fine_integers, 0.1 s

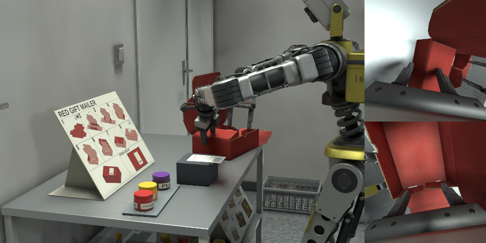R 454 -136 904, 3 14 -99, 100 -7 2, 80. L 473 110 908, 19 -51 -84, -6 -86 50, 58. Base. Camera -383 1810 1355, 49 -85 -20, -87 -49 -2
45367,-13559,90424,-22251,-20876,-1831,7966,47281,10996,90754,25953,-130,2693,5831,0,0,0

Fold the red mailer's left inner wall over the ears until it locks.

45242,-13630,89528,-22188,-20781,-1584,8005,47012,8880,88963,26816,65,5125,5844,-6,0,0
